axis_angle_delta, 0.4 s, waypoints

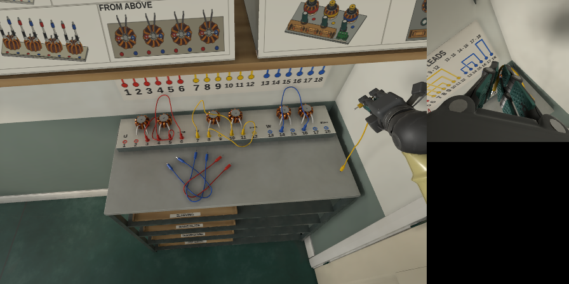R 839 -543 442, 85 2 -52, -34 -74 -58, 10. Base. Camera 302 -233 965, 53 13 -84, 20 -98 -3

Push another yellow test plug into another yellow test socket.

position: 0.0 0.0 0.0; rotation: 0.46 0.89 0.01 0.4; gripper: 0.7
base: 0.0 0.0 0.0
